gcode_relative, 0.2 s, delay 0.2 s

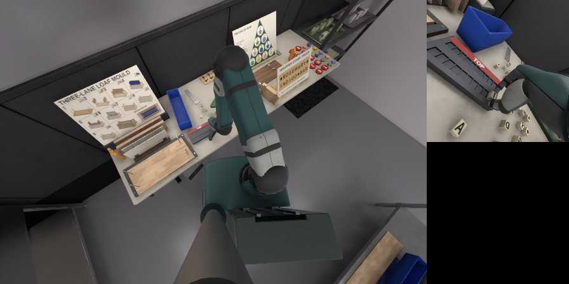R 445 149 40, 8 -6 -99, 89 44 4, 9, tips 15 30 124, 16 63 125, 7 45 62. Base. Head -3 68. Camera -3 170 893, 37 -2 -93, -5 -100 0

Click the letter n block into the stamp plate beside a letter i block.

G91 G1 X0.0 Y0.0 Z3.0 A0.0 B0.0 C0.0 S14.7
M100 (middle) 0.0 -0.4 3.8
